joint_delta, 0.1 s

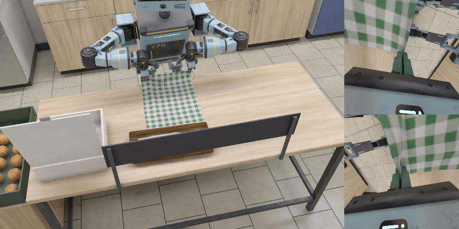R joints 122 51 -97 139 99 -85 -1, 303 -183 48, -21 2 -98, 98 -3 -21, 3. L joints 118 36 -93 135 98 -87 8, 294 118 49, -21 1 -98, -98 2 21, 2. Torso joints 363. Base. Camera 1953 -321 1386, -69 13 -71, 22 98 -3

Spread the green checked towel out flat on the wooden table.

R500500500500500500500513 L500500500500500500500514 B500500500
